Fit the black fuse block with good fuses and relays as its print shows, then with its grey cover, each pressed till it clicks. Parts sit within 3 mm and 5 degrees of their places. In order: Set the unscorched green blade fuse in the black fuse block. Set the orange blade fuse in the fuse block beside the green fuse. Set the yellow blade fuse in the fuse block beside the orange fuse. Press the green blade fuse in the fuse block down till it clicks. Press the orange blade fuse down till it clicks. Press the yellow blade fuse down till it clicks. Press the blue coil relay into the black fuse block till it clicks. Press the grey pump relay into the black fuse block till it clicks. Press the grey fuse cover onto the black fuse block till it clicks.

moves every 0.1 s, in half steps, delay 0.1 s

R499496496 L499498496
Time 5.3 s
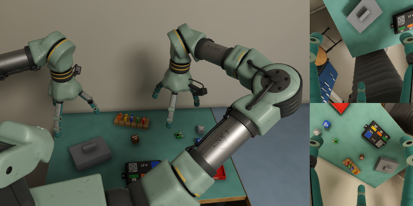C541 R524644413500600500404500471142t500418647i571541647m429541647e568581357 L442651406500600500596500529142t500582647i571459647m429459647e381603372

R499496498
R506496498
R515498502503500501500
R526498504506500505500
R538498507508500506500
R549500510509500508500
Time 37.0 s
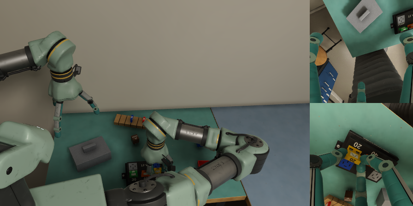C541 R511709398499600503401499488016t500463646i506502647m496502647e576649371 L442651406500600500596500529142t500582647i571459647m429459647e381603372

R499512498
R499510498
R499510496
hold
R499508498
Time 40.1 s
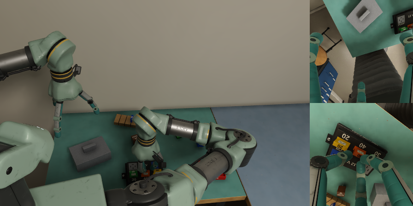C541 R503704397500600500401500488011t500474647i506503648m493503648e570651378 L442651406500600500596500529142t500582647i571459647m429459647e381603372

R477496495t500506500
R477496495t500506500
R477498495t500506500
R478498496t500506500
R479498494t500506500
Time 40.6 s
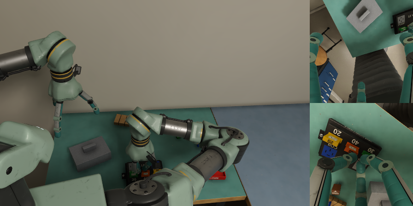C541 R498704396500600500401500488005t500483647i506503648m493503648e566653382 L442651406500600500596500529142t500582647i571459647m429459647e382603372

R479498494t500506500
R479500494t500506500
R484510497t500506500
R493524498t500502499i496498498m504499498
R499532498t500505497i493496496m508496496
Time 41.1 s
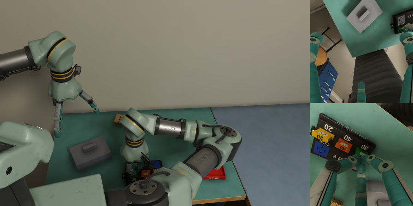C541 R493705395500600500401500488000t500491648i506503648m493504648e562655385 L442651406500600500596500529142t500582647i571459647m429459647e382603372

R501534497t500506497i491495495m510495495
R501534496t500510495i487492492m515492492
Rt500511494i484491490m517491490
Rt500512494
hold
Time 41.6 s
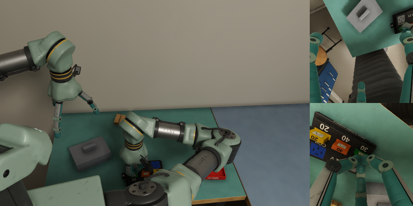C541 R493708396500600501401500488000t500492647i505502647m494502647e562657385 L442650406500600500596500529142t500582647i571459647m429459647e382603372

hold
R501504497
R506484498
R529476499
R553476502
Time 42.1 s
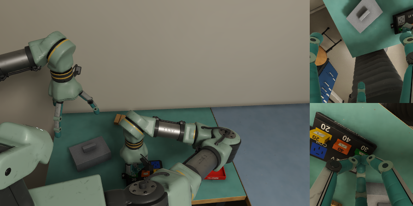C541 R494707396500600500401500488000t500493647i505503647m494503647e562657385 L442651406500600500596500529142t500582647i571459647m429459647e382603372

R559494500
R548512500
R527528500
R511534501
R502534499
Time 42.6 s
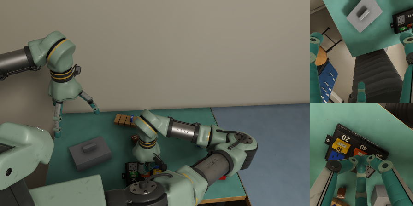C541 R504707397499600501401499488000t500493647i505503647m494503647e571652377 L442650406500600500596500529142t500582647i571459647m429459647e381603372

hold
hold
R501504497
R506484498
R528476502
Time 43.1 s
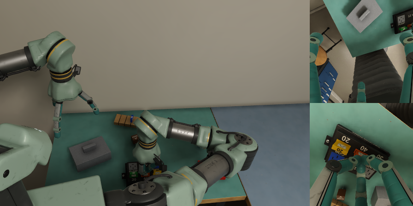C541 R504708397500600500401500488000t500493647i505503647m494503647e571653376 L442651406500600500596500529142t500582647i571459647m429459647e382603372

R551476503
R557494501
R546512500
R525528500
R511534501
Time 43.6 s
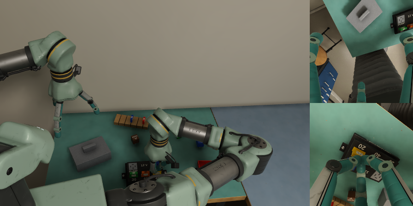C541 R514707398499600500401500488000t500493647i505503647m494503647e578647369 L442650406500600500596500529142t500582647i571459647m429459647e381603372

R504534499
hold
hold
R504502499t500511494i485492490
R509480503t500503496i493496494m507497494
